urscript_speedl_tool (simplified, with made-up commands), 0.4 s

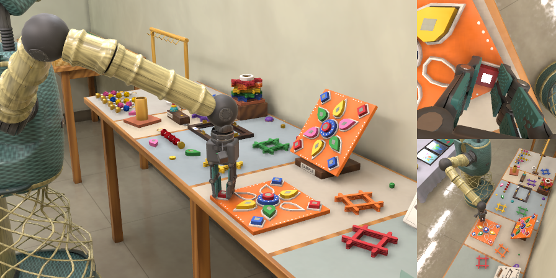R 23 650 1397, 0 100 0, -95 0 31, 26. Base. Camera 1487, -1 34 94, 100 3 0

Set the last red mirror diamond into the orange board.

speedl(in_tool([-0.002, 0.000, 0.001, 0.00, 0.00, -0.02]), a=5)
rq_move(149)
set_base([0.000, 0.000, 0.000])
